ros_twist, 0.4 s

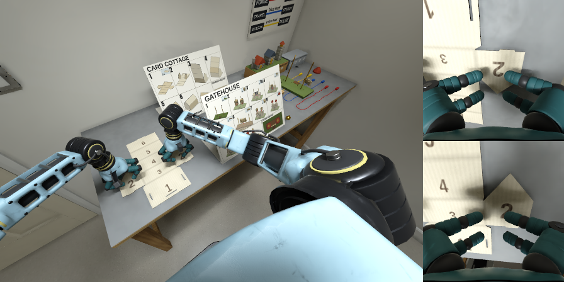R 511 -143 27, -1 10 -99, -1 -99 -10, 29, tips 19 -22 109, 19 23 109, -19 23 109, -19 -23 109. L 527 57 30, 0 -14 -99, 0 99 -14, 29, tips 19 22 109, 19 -22 109, -19 -22 109, -19 22 109. Base. Camera 116 -44 611, 51 -36 -78, -58 -81 0

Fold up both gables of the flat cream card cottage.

right_twist: {linear: {x: 0.000, y: 0.000, z: 0.000}, angular: {x: 0.00, y: 0.00, z: 0.00}}
right_gripper: {position: 0.029}
right_thumb: {thumb_x: 0.000, thumb_y: 0.000, thumb_z: 0.000}
right_index: {index_x: 0.000, index_y: 0.000, index_z: 0.000}
right_middle: {middle_x: 0.000, middle_y: 0.000, middle_z: 0.000}
right_ring: {ring_x: 0.000, ring_y: 0.000, ring_z: 0.000}
left_twist: {linear: {x: -0.005, y: -0.002, z: -0.047}, angular: {x: -0.07, y: -0.01, z: 0.02}}
left_gripper: {position: 0.029}
left_thumb: {thumb_x: 0.000, thumb_y: 0.000, thumb_z: 0.000}
left_index: {index_x: 0.000, index_y: 0.000, index_z: 0.000}
left_middle: {middle_x: 0.000, middle_y: 0.000, middle_z: 0.000}
left_ring: {ring_x: 0.000, ring_y: 0.000, ring_z: 0.000}
cmd_vel: {linear: {x: 0.000, y: 0.000}, angular: {z: 0.000}}
